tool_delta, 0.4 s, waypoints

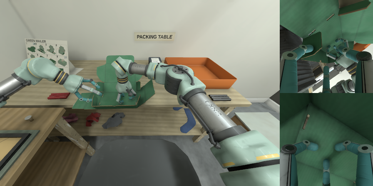R -96 454 438, -1 100 0, -100 -1 -2, 47, tips 0 -31 133, 27 16 132, -27 16 132. L -245 354 387, 64 75 19, -5 -21 98, 75, tips 0 44 147, 41 -23 147, -39 -23 146. Base. Head 0 42. Camera 456, 0 67 74, 100 0 0

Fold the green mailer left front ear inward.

R501500510500500500507t500500502i504500503m495504504 L469492530500500500497t500500500i495503500m499500500 B500500500 E501500
